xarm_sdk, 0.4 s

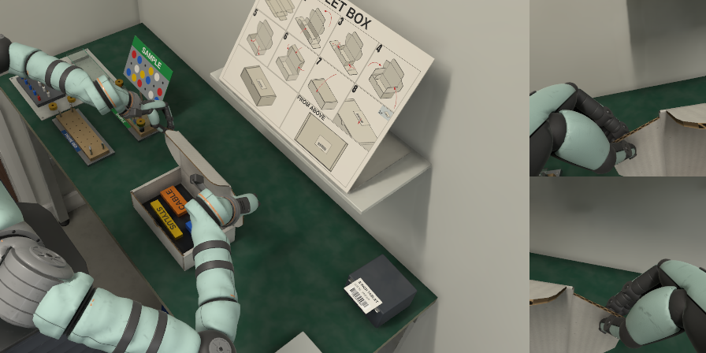R 515 -159 179, 20 46 -86, 93 -36 2, 0, tips 13 34 103, 18 42 105, 8 45 105. L 517 135 179, 19 -47 -86, -94 -34 -2, 0, tips 12 -33 104, 17 -41 105, 3 -43 106. Base. Camera 11 -763 1216, 45 47 -76, 77 -63 6
right.set_servo_cartesian([515.2, -158.6, 179.3, 178.8, -30.2, 69.6])
right.set_gripper_position(0)
right.move_thumb(13.0, 34.2, 103.5)
right.move_index(18.3, 42.2, 104.7)
right.move_middle(7.7, 45.0, 105.3)
left.set_servo_cartesian([517.5, 135.1, 179.3, -178.9, -30.6, -70.8])
left.set_gripper_position(0)
left.move_thumb(12.0, -32.7, 103.5)
left.move_index(17.3, -41.0, 104.7)
left.move_middle(3.0, -43.4, 105.8)
base.move(0.0, 0.0, 0.0)

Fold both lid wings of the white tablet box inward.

right.set_servo_cartesian([504.7, -154.5, 175.6, 178.8, -31.2, 52.2])
right.move_thumb(17.1, 64.9, 85.6)
right.move_index(15.8, 22.3, 92.8)
right.move_middle(4.7, 31.8, 97.2)
left.set_servo_cartesian([506.7, 132.2, 174.4, -179.1, -31.3, -53.4])
left.move_thumb(17.8, -63.7, 85.4)
left.move_index(15.3, -21.2, 93.7)
left.move_middle(4.1, -29.3, 97.7)
